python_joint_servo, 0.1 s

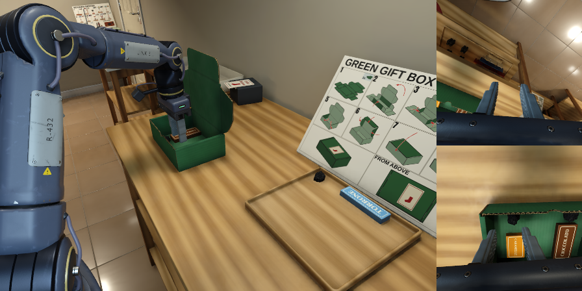R joints -46 47 -46 74 12 72 30, 537 -86 94, 3 -1 -100, 42 91 0, 40. L joints -47 -8 -21 113 -29 71 32, 356 190 182, 26 0 -97, 1 100 0, 34. Torso joints 379. Base. Camera 11 -584 478, 70 49 -52, 54 -84 -6
right.servo_j([-0.803, 0.820, -0.808, 1.296, 0.212, 1.251, 0.531])
right.gripper.move(0.040)
left.servo_j([-0.825, -0.134, -0.369, 1.977, -0.502, 1.233, 0.561])
left.gripper.move(0.034)
torso.move(0.379)
base.move(0.000, 0.000, 0.000)

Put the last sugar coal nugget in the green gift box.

right.servo_j([-0.762, 0.712, -0.827, 1.328, 0.153, 1.261, 0.346])
right.gripper.move(0.036)
left.servo_j([-0.825, -0.133, -0.369, 1.976, -0.502, 1.234, 0.560])
